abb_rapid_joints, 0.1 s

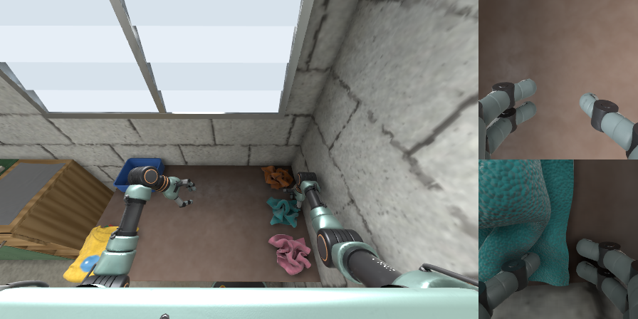R joints 23 7 51 3 -72 -3, 526 -311 20, 4 -5 -100, 100 0 4, 33, tips 0 -26 146, 12 25 147, -12 25 146. L joints 3 17 105 42 -94 9, 466 220 204, 17 -42 -89, -98 -4 -17, 40, tips 0 29 146, 12 -28 147, -12 -28 147. Torso joints 941. Base. Head 0 50. Camera 129 2 858, 64 0 -77, 0 -100 0
T_ROB_R: MoveAbsJ [23.0,6.6,50.8,3.4,-71.7,-3.3], vmax, fine, tool0;
T_ROB_R: g_MoveTo 33.4;
T_ROB_R: Set_thumb [0.0,-25.7,145.5];
T_ROB_R: Set_index [11.5,24.8,146.5];
T_ROB_R: Set_middle [-11.5,24.6,146.3];
T_ROB_L: MoveAbsJ [2.7,17.4,105.4,42.1,-93.8,9.3], vmax, fine, tool0;
T_ROB_L: g_MoveTo 39.6;
T_ROB_L: Set_thumb [0.0,28.7,145.7];
T_ROB_L: Set_index [11.5,-28.0,146.8];
T_ROB_L: Set_middle [-11.5,-28.1,146.9];
Set_torso [941.1];
Set_base [0.0,0.0,0.0];
Set_head [0.0,50.1];

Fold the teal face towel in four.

T_ROB_R: MoveAbsJ [22.5,6.6,51.0,3.5,-71.2,-3.3], vmax, fine, tool0;
T_ROB_R: g_MoveTo 27.7;
T_ROB_R: Set_thumb [0.0,-23.7,145.5];
T_ROB_R: Set_index [11.5,23.8,146.5];
T_ROB_R: Set_middle [-11.5,23.6,146.3];
T_ROB_L: MoveAbsJ [2.9,17.3,105.3,42.0,-94.0,9.3], vmax, fine, tool0;
T_ROB_L: Set_thumb [0.0,28.8,145.7];
T_ROB_L: Set_index [11.5,-28.1,146.7];
T_ROB_L: Set_middle [-11.5,-28.2,146.8];
Set_head [0.0,50.0];
